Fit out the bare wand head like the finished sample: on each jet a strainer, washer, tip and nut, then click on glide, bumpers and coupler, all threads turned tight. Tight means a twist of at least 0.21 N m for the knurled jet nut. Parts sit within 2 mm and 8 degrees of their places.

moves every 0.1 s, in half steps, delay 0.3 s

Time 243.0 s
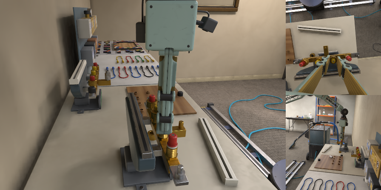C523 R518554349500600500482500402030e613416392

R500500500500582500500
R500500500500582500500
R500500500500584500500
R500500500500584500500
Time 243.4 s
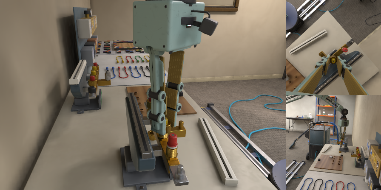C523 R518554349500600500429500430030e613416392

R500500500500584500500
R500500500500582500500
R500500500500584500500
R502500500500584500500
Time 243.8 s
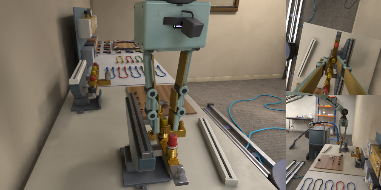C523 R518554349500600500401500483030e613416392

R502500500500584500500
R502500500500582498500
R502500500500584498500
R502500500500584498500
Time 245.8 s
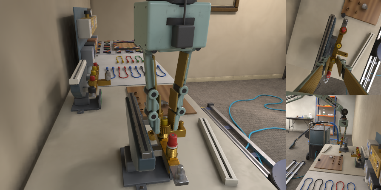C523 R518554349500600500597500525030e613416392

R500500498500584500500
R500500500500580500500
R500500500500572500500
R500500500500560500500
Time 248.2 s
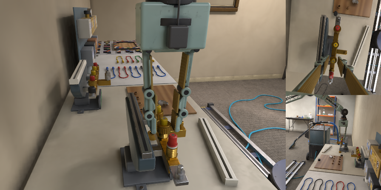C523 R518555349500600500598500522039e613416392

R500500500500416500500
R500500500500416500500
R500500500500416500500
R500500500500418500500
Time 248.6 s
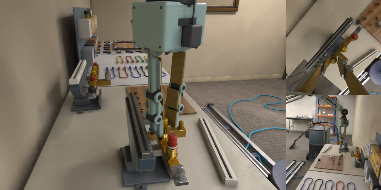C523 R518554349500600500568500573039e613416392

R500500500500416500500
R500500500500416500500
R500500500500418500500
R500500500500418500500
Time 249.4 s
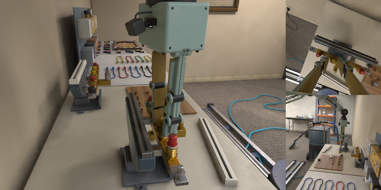C523 R518555349500600500455500589039e613416391

R500500500500418500500
R500500500500416500500
R500500500500416500500
R500500500500416500500
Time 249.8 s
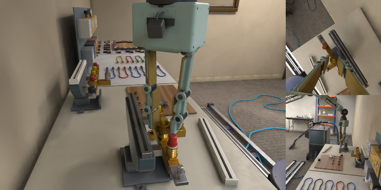C523 R518555349500600500412500547039e613416391

R500500500500418500500
R500500500500418500500
R500498500500418500500
R500500500500416500500
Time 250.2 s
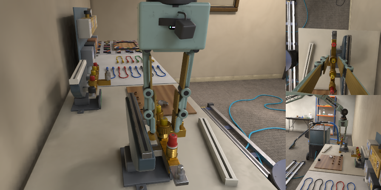C523 R518555349500600500401500487039e613416391

R500500500500416500500
R500500500500416500500
R500500500500418500500
R500500500500418500500
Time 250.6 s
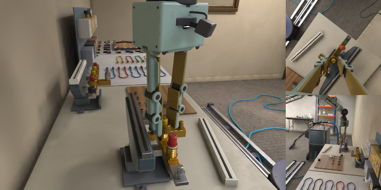C523 R518555349500600500426500433039e613416391

R500500500500420500500
R500500500500428500500
R500500500500442500500
R500500500500468500500
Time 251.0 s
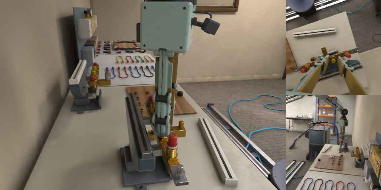C523 R518555349500600500477500403039e613416391

hold
hold
R500500500500500500483
hold
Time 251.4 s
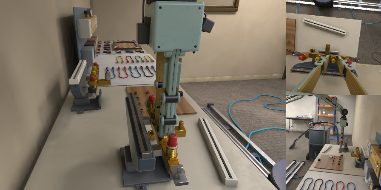C523 R518554349500600500511500401039e613416391

hold
hold
hold
hold
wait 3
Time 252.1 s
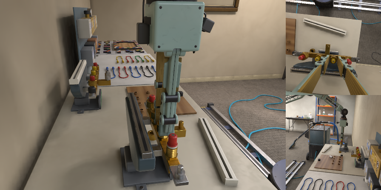C523 R518554349500600500511500401032e613416391

R500500500500522500500
R500502500500554500500
R500502500500576500500
R500502500500584500500
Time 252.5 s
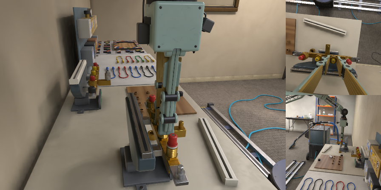C523 R518554349500600500510500401030e613416391

R500502500500584500500
R500502500500584500500
R500502500500584500500
R500502500500584500500
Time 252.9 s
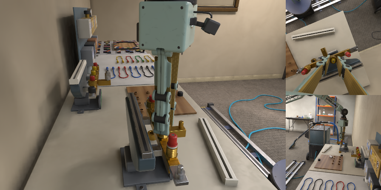C523 R518554349500600500457500410030e613416391

R500502500500582500500
R500502500500582500500
R500502500500584500500
R500502500500584500500
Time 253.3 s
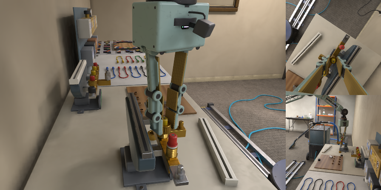C523 R518555349500600500413500451030e613416391

R500502500500584500500
R500502500500582500500
R500502500500582500500
R502502500500584500500
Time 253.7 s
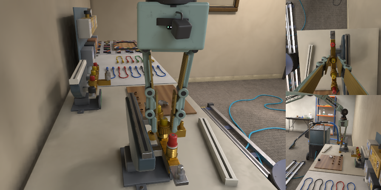C523 R518555349500600500400500510030e613416391

R502502500500584500500
R502502500500584500500
R502502500500582500500
R502502500500584500500
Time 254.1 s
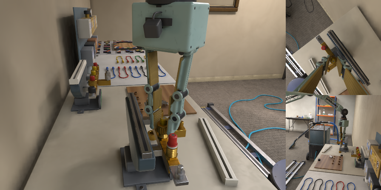C523 R517555349500600500424500565030e613416391

R502502500500584500500
R502502500500584500500
R502502500500582500500
R502502500500582500500
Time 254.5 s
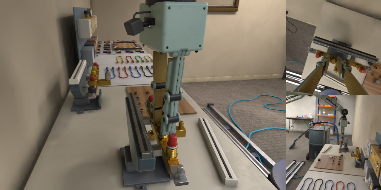C523 R517555349500600500475500597030e613416392

R502502500500582500500
R502502500500584500500
R502502500500584500500
R500502500500584500500
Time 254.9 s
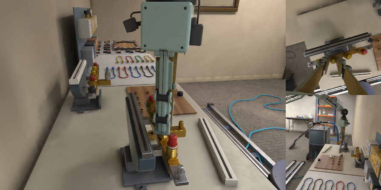C523 R517555349500600500534500594030e613416392

R500502500500584500500
R500502500500582500500
R500502498500582500500
R500502498500582500500
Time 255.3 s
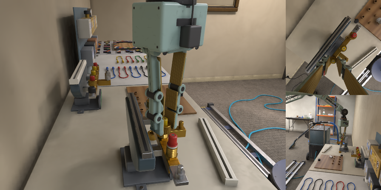C523 R518555349500600500582500557030e613416392

R500502500500584500500
R500502500500584500500
R500502500500584500500
R500502500500584500500
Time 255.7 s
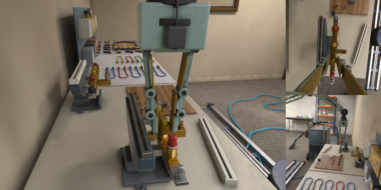C523 R518555349500600500600500500030e613416392

R500502500500580500500
R500502500500570500500
R500502500500554500500
R500502500500530500500
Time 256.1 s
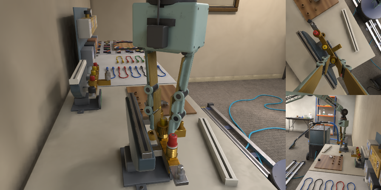C523 R518555349500600500582500443030e613416392

hold
hold
R500500500500500500510
R500500500500500500509
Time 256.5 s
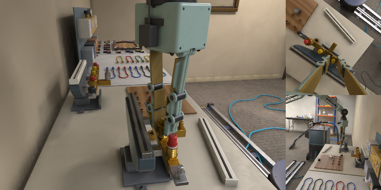C523 R518555349500600500559500419030e613416392

hold
hold
R500500500500498500500
R500500500500474500500
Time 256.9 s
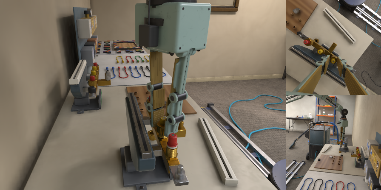C523 R518555349500600500559500419040e613416392

R500500500500442500500
R500500500500422500500
R500500500500416500500
R500500500500416500500
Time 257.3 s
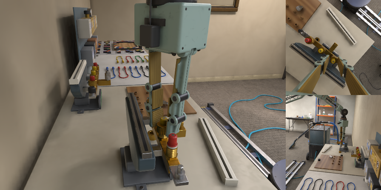C523 R518555349500600500569500427039e613416392

R500500500500418500500
R500500500500416500500
R500500500500416500500
R500500500500416500500
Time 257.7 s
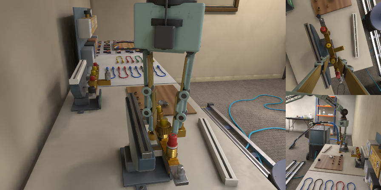C523 R518555349500600500598500479039e613416392

R500500500500418500500
R500500500500418500500
R500500500500416500500
R500500500500416500500
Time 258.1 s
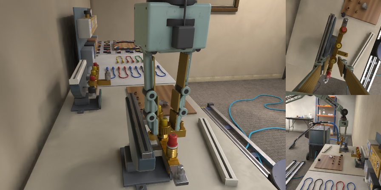C523 R518555349500600500592500539039e613416392

R500500500500418500500
R500500500500418500500
R500500500500416500500
R500500500500416500500
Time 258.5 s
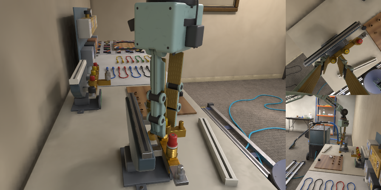C523 R518555349500600500553500585039e613416392

R500500500500416500500
R500500500500418500500
R500502500500418500500
R500502500500416500500
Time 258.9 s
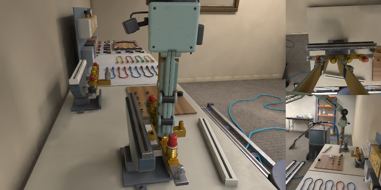C523 R518555349500600500495500600039e613416392

R500500500500416500500
R500498500500416500500
R500500500500418500500
R500500500500418500500
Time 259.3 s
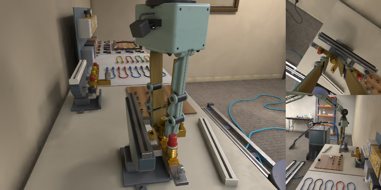C523 R518555349500600500438501579039e613416392

R500500500500416500500
R500500500500416502500
R500500500500416502500
R500500500500418500500
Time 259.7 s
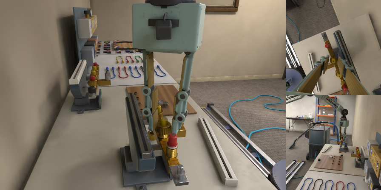C523 R518555349501600500405501530039e613416392

R500500500500418500500
R500502500500416500500
R500500500500416500500
R500500500500418500500
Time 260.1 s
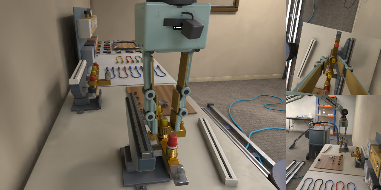C523 R518555349500600500405500470039e613416392

R500500500500416500500
R500498500500416500500
R500500500500416500500
R500500500500422500500
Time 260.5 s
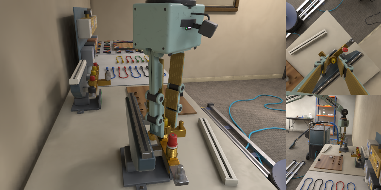C523 R518555349500600500439500421039e613416392

R500500500500432500500
R500500500500448500500
R500500500500472500500
R500500500
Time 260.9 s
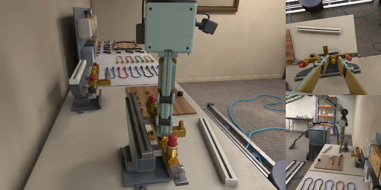C523 R518555349500600500494500400039e613416392

hold
hold
R500500500500502500484
hold
R500500500500500500500
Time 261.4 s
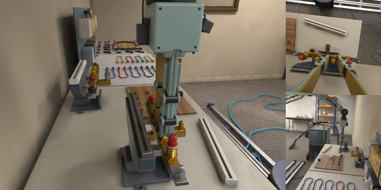C523 R518555349500600500512500401039e613416391

hold
hold
R500500500500500500492
R500500500500512500500
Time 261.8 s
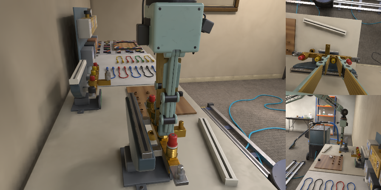C523 R518555349500600500511500401030e613416391

R500500500500544500500
R500500500500572500500
R500500500500584500500
R500500500500584500500
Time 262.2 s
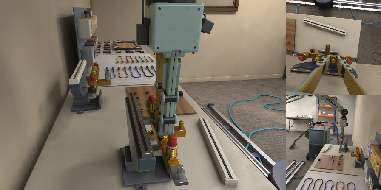C523 R518555349500600500508500400030e613416391

R500500500500584500500
R500500500500584500500
R500500500500584500500
R500500500500584500500
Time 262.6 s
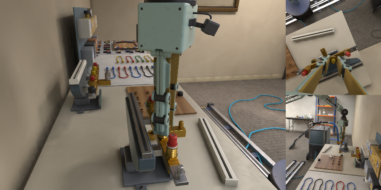C523 R518555349500600500454500411030e613416392

R500500500500584500500
R500500500500584500500
R500500500500584500500
R500500500500584500500
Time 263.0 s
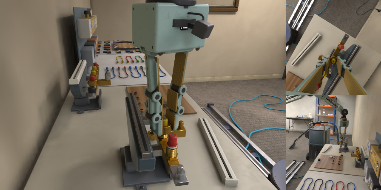C523 R518555349500600500411500454030e613416392

R500500500500584500500
R500500500500584500500
R500500500500584500500
R502500500500584500500
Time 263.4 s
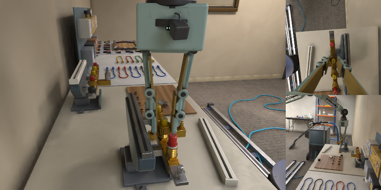C523 R518555349500600500401500514030e613416392

R502500500500584500500
R502500500500584500500
R502500500500584500500
R502500500500584500500
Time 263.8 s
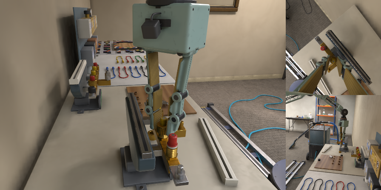C523 R517555349500600500427500568030e613416392

R502500500500584500500
R502500500500586498500
R502500500500586498500
R502500500500584500500
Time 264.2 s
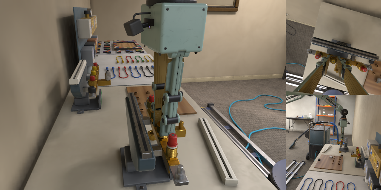C523 R517555349500600500480500598030e613416392

R502500500500584500500
R502500500500584500500
R500500500500584498500
R500500500500584498500
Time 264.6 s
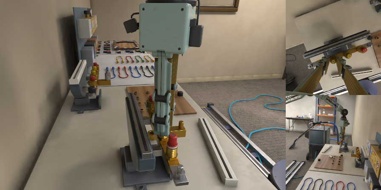C523 R517555349500600500540500592030e613416392

R500500500500584500500
R502500500500580500500
R500500500500574500500
R500500500500564500500
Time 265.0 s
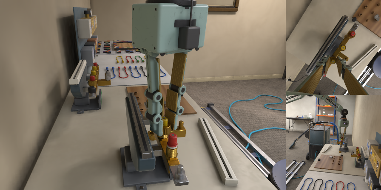C523 R517555349500600500586500551030e613416392

R500500500500554500500
R500500498500544500500
R500500498500536500500
R500500500500526500500
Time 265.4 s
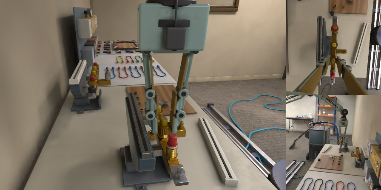C523 R518555349500600500600500500030e613416392

hold
hold
R502500500500504500513
hold
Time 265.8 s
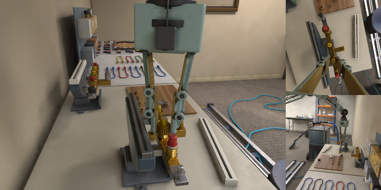C523 R518555349500600500597500476030e613416391

hold
hold
hold
R500486500
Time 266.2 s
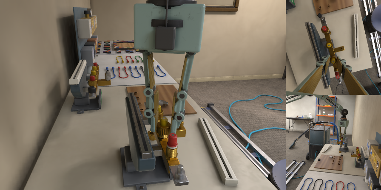C523 R518555349500600500597500475035e613416391

R500462502500498500500
R505446515500482508500
R511446535500458516500
R517462551503440523500
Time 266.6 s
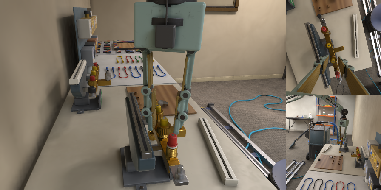C523 R518554349500600500597500474043e613415392

R518480557505434526500
R520498558507434524500
R519502555509434523500
R517506551511434523500
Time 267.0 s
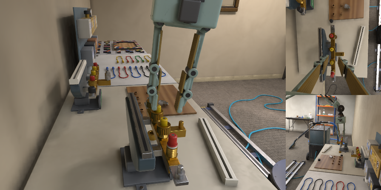C523 R520544356487599499599513506043e621399396

R516510547513436523500
R516510547513436525500
R514512546512436527500
R514514546514438528500
